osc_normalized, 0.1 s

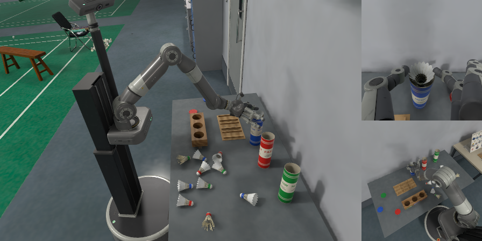R 812 197 249, 94 7 -35, 8 -100 0, 59, tips 0 -43 176, 30 113 167, 0 39 178, -30 106 171. Base. Camera 580 -1069 1133, -16 79 -59, 99 12 -9

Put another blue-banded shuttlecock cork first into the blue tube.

[0.000, 0.000, 0.000, 0.000, 0.000, 0.000, 0.43, 0.000, -0.006, 0.004, 0.000, 0.000, 0.000, 0.000, 0.018, 0.007, 0.000, 0.000, 0.000, 0.000, 0.000, 0.000]
